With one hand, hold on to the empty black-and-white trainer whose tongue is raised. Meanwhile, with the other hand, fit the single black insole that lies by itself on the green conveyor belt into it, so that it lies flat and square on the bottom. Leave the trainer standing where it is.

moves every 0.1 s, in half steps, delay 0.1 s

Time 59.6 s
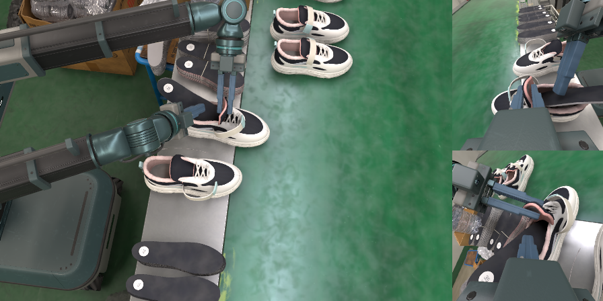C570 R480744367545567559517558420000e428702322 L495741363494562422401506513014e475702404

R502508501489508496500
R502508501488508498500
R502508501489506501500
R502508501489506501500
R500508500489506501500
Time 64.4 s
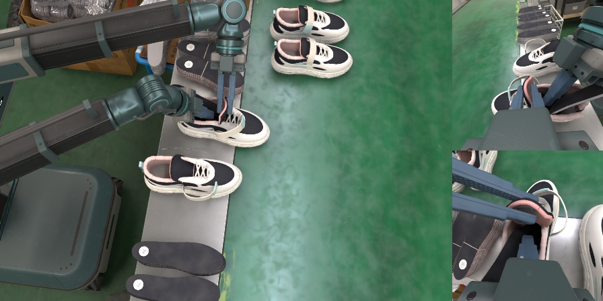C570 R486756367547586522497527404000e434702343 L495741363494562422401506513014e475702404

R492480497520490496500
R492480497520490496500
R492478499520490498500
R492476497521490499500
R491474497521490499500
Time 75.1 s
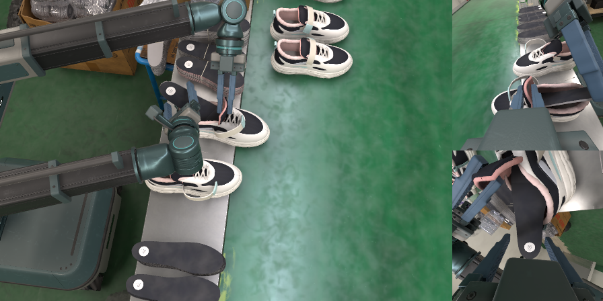C570 R466735372484553583427551454070e451702314 L495741363494562422401506513014e475702404

R496498501499500496500
R492502506498500493500
R491504510497500491500
R491504510497502491500
R492502506499502491500
hold
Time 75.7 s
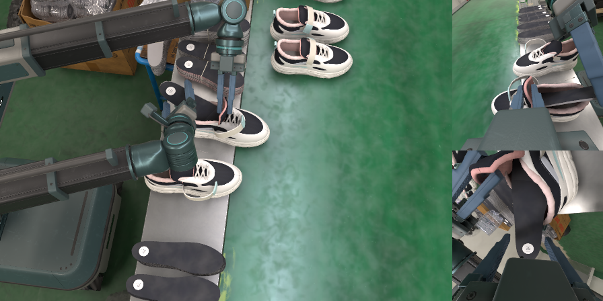C570 R464737374487555582430554453070e448702316 L495741363494562422401506513014e475702404

hold
hold
R498496499500500500496
hold
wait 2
R498498499500500500496
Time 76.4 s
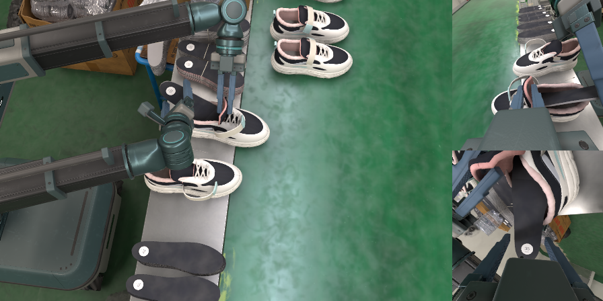C570 R464737374489556582431556453066e447702316 L495741363494562422401506513014e475702404

hold
R498496499500500500496
hold
R498496499500500500496
hold
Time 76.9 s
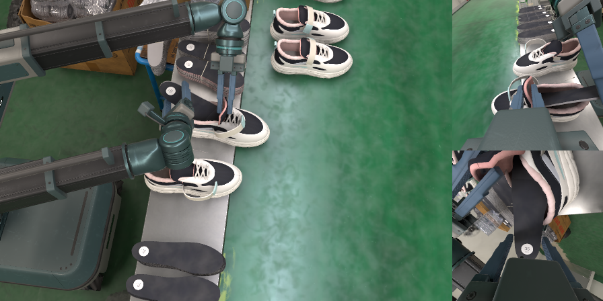C570 R464737374489556582431556453058e447702316 L495741363494562422401506513014e475702404

R498496499500500500496
hold
R496496499500500500496
hold
R498496499500500500496
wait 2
R496496499500496500500
R497496497499492502500
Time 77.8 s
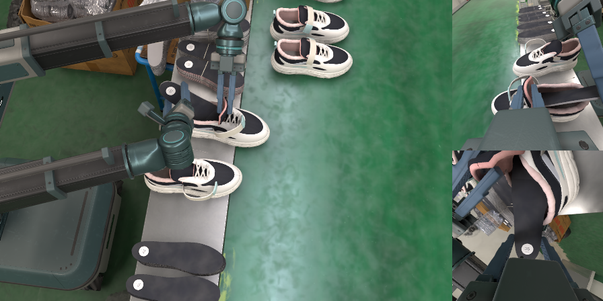C570 R464737374489556582431555453052e447702316 L495741363494562422401506513014e475702404

R497496497501490503500
R497496495501488503500
R497494495501488503500
R497494495501488503500
R497494497500488500500
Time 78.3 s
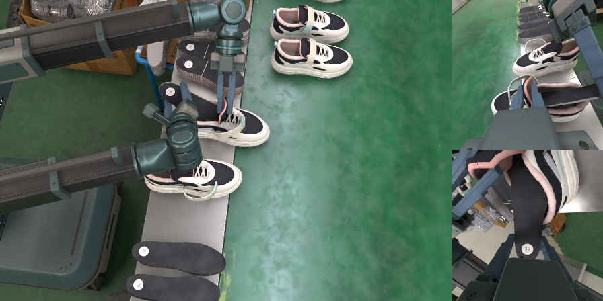C570 R463737373480555581433553448052e452702316 L495741363494562422401506512014e475702404

R497496497500488500500
R497494497501488503500
R497494495501488503500
R497494495502488501500
R497492497502488501500
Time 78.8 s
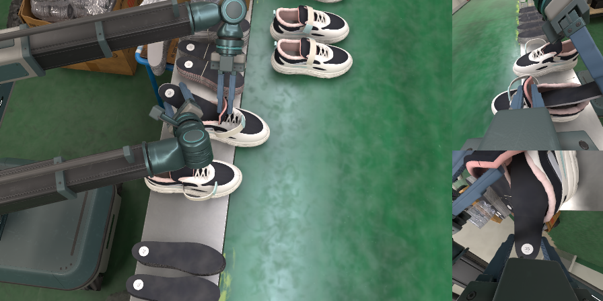C570 R463736372470554579437551441052e457702317 L495741363494562422401506513014e475702404

R497494497502486501500
R497494497502486501500
R499496496500488500500
R502498494498488499500
R504502495498488499500
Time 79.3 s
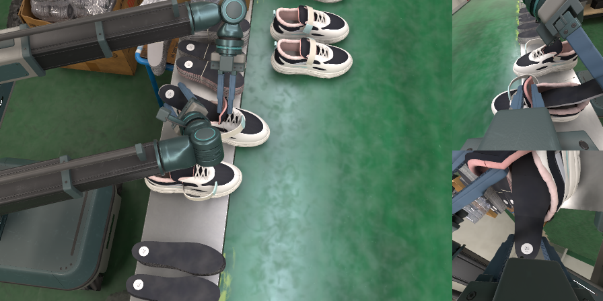C570 R463735371461553575442549435052e463702318 L495741363494562422401506512014e475702404

R506504494497488497500
R498496499500500500500 L498496499500500500500
hold
hold
hold
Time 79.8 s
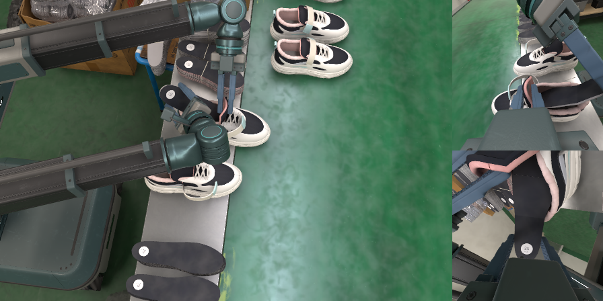C570 R463735371457553573445549432052e465702319 L495741363495562422401507512014e475702404

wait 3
R499498496498498499500
R502502494498494499500
R506504494496492499500
R507506492496490499500
R509508490495490496500
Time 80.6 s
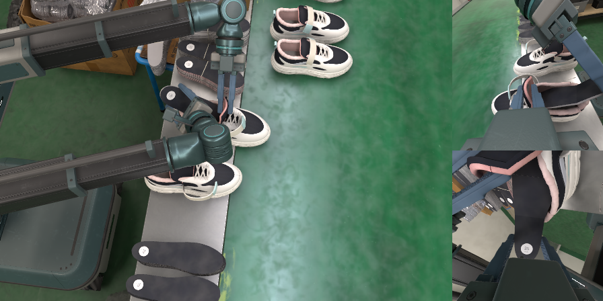C570 R463736370454554571447548429052e469702320 L496741363495562422401507511014e475702404

R497496501500504500500 L498496499500500500500
hold
hold
L498496499
hold
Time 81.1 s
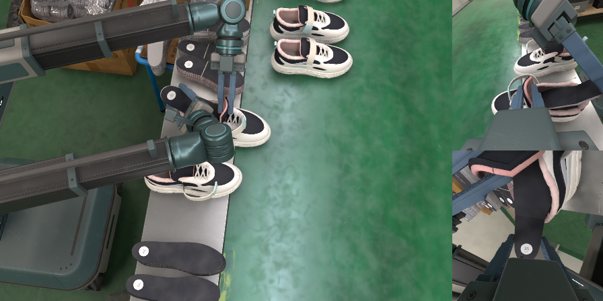C570 R464736371454554571447548430052e468702320 L496741362496562422401507511014e475702404

hold
R497496497499498502500
R495498496497494503500
R495498496494492504500
R495498496494492506500
R495498496494492506500
